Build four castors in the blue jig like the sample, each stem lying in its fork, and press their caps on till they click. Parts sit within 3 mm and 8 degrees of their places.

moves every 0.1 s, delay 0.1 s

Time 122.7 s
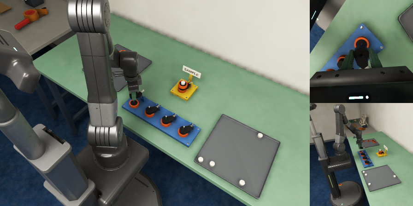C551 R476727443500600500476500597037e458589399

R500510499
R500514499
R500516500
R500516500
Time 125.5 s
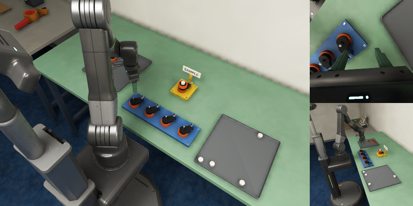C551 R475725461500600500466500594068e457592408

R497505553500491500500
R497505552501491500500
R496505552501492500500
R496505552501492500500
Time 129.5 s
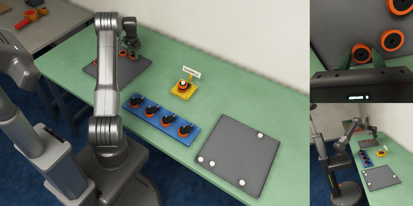C551 R469742541500600500430500571049e454636462

R501474473500498500500
R503478460500498500500
R504485452500498500500
R504489449500497500500
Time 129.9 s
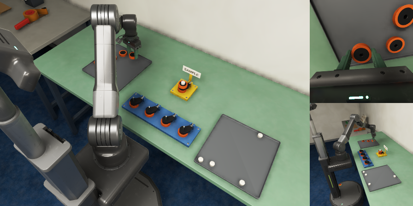C551 R470734528500600500428500569049e455625454

R503491448500497500500
R503492448499497500500
R504492448499498500500
R504492448499498500500
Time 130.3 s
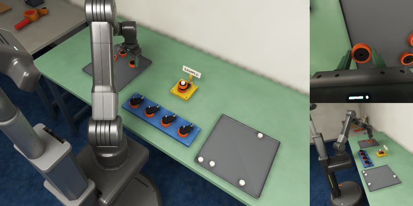C551 R472730502500600500425500566049e456608436

R504492447500497500500
R503492448500497500500
R503492448
R504492448499498500500
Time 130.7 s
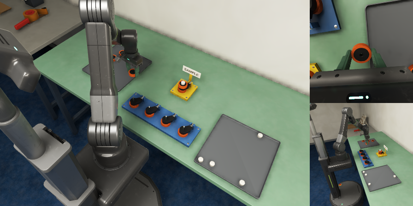C551 R473727482500600501422500563049e457600425

R504492448500497500500
R503492448500497500500
R503493448499498500500
R503495452499498500500
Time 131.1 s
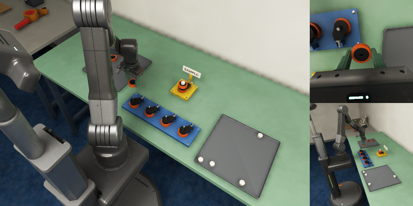C551 R475724457500600500420500560049e457591404

R503498458499498500500
R502502469500498500500
R502504481
R501503492
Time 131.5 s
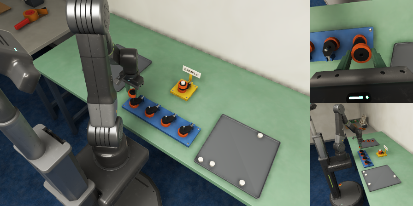C551 R476724443500600501418500557049e458588395

hold
R500500499
hold
R500500500
R500505500
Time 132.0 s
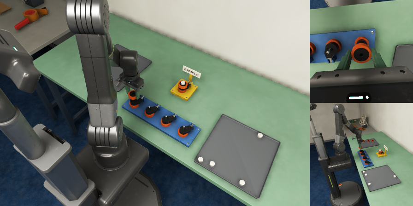C551 R476725442500600500418500557049e458588395

R500510500
R500510500
R500508500
R500510499
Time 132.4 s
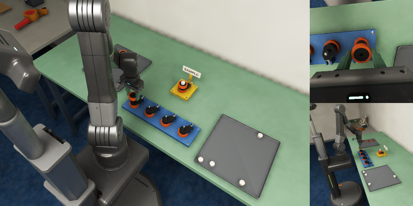C551 R476728442500600500418500557049e458589400

R500513499
R501512500
R501509500
R500505499
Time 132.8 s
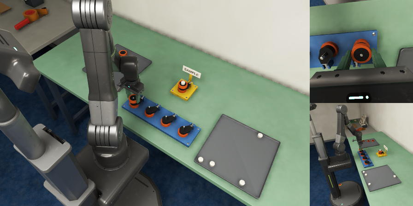C551 R476733442500600500418500557049e458591406

hold
hold
hold
hold
R500500500
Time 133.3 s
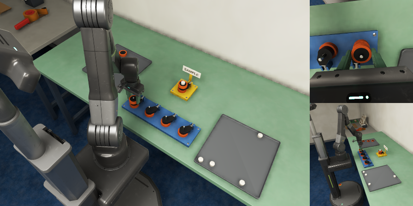C551 R476734442500600500418500557049e458592408

hold
hold
R500501500500500500517
hold
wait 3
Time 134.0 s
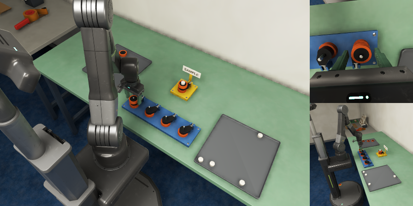C551 R476735443500600500418500557066e458592408

hold
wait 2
R500490499
R499481501
R495476511
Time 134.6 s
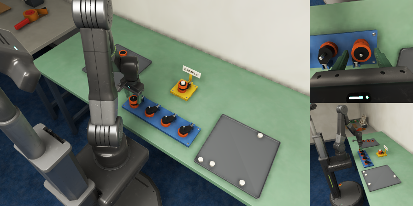C551 R476731443500600500418500558066e458590403

R490477524500500500503
R485486537
R482496546
R480503549
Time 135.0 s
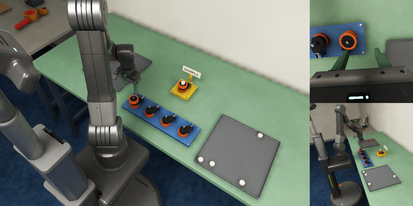C551 R471724455500600500418500558066e456590402

R480505549
R480505549
R480504549
R480504549
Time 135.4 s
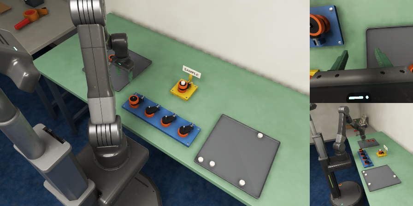C551 R460727480500600499418501558069e451598420

R480505548
R480505548
R480505548
R480504548
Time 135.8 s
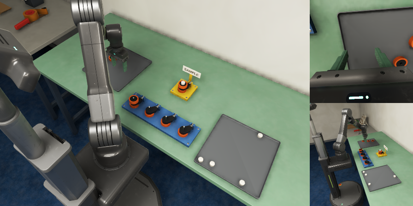C551 R452729499500600499418501558069e447605431

R481504548
R481505548
R480505547
R481506544
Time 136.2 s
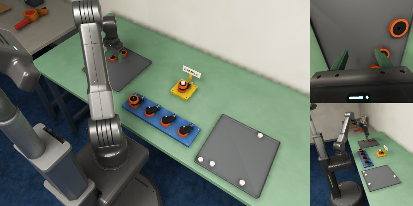C551 R442732524500600499418501558069e441620448

R484507539
R489508528
R493508516
R497505506
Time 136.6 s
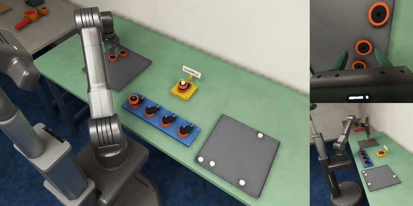C551 R437735537500600499418501558069e438630455

hold
R500499499
hold
hold
hold
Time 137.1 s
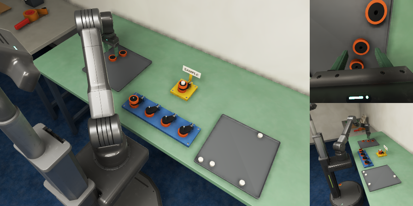C551 R436736538500600500418500558069e437632457

R501498498
hold
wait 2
R500505498
R500512498
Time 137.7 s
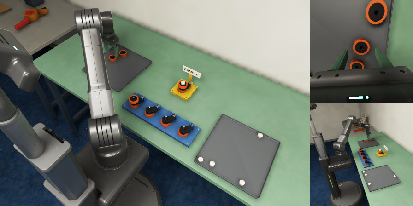C551 R436736538500600500418500558069e437632457

R500518499
R500520499
R500515498
R500508498500500500467
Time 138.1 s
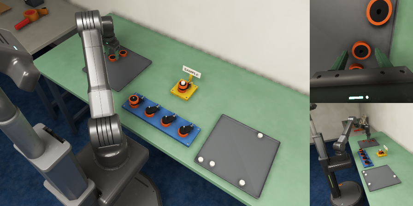C551 R436743538500600500418500558069e437635459

R501503499
R501501499
hold
hold
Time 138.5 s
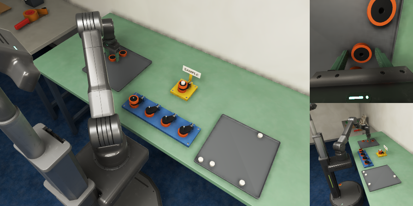C551 R436746537500600500418500558069e437637460

hold
R500499499
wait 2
R500490498
R501481496
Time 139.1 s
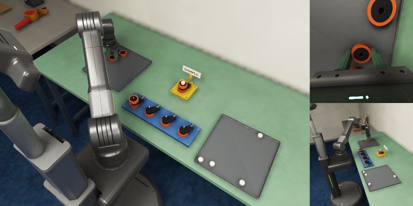C551 R436746537500600500418500558047e437637460

R507475487
R514475475
R520479464
R523486456
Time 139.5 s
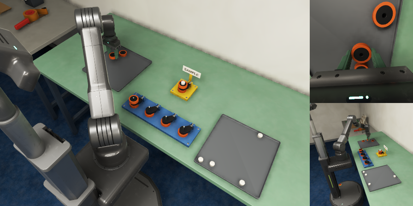C551 R441736530500600500418500557047e440624451

R525491453
R525493453
R525493453
R525493453
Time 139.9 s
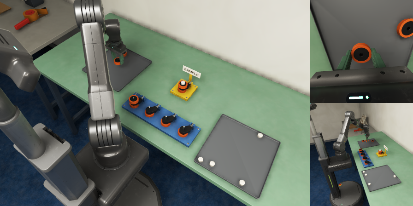C551 R452732510500600500418500558047e447611439

R525493453
R525494453
R525494453
R525493453
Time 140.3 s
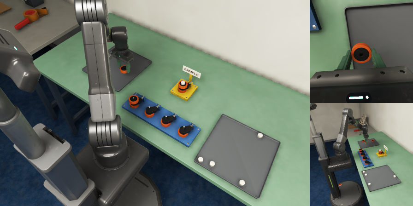C551 R461730492500600500418500557047e451603430

R525493453
R525493453
R525494453
R525494453
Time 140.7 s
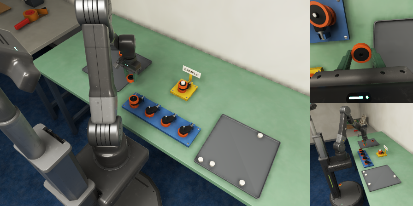C551 R474727469500600500418500558047e458594413

R525494454
R525493454
R525494453
R525495454
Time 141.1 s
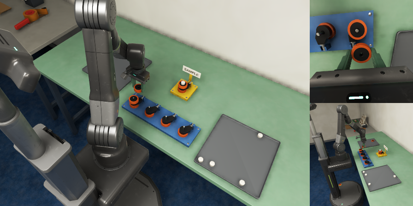C551 R484725451500600500418500558047e461590403

R523497457
R521499462
R515502472
R509504483
